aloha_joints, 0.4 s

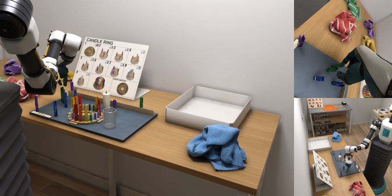R joints 36 -1 78 22 -89 -52, 591 -165 118, 6 -13 -99, 58 81 -7, 6, tips 15 32 124, 15 62 126, 7 43 75, -10 40 66, -21 39 60. Torso joints 461. Base. Camera -810 -501 586, 93 -4 -36, -3 -100 3
[0.635, -0.015, 1.367, 0.380, -1.555, -0.912, 0.07, 0.015, 0.032, 0.124, 0.015, 0.062, 0.126, 0.007, 0.043, 0.075, -0.010, 0.040, 0.066, -0.021, 0.039, 0.060, 0.461, 0.000, 0.000, 0.000]

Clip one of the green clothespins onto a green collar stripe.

[0.634, -0.023, 1.356, 0.363, -1.534, -0.919, 0.07, 0.015, 0.031, 0.124, 0.016, 0.062, 0.125, 0.007, 0.043, 0.075, -0.010, 0.041, 0.066, -0.020, 0.039, 0.060, 0.461, 0.000, 0.000, 0.000]
